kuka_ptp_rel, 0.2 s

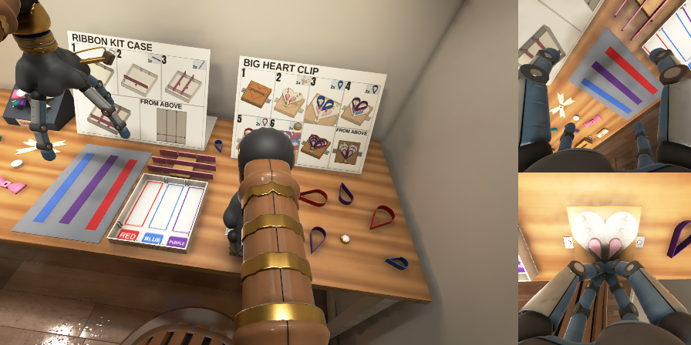R joints 2 -26 -15 111 -8 -86 143, 322 -137 43, 1 -2 -100, -65 -76 1, 4, tips 0 -11 179, 12 1 179, 0 13 179, -12 1 178. L joints 0 -5 13 111 1 -106 77, 479 341 159, 0 0 -100, 0 -100 0, 195, tips 0 110 179, 110 0 179, 0 -110 179, -110 0 179. Torso joints 638. Camera 67 -150 569, 67 7 -74, 19 -98 8

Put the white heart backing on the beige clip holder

R: GRIP(21.1)
R: SET_thumb({thumb_x 0.0, thumb_y -11.7, thumb_z 0.1})
R: SET_index({index_x 11.6, index_y 0.0, index_z -0.1})
R: SET_middle({middle_x 0.0, middle_y 10.6, middle_z 0.1})
R: SET_ring({ring_x -11.6, ring_y 0.0, ring_z 0.0})
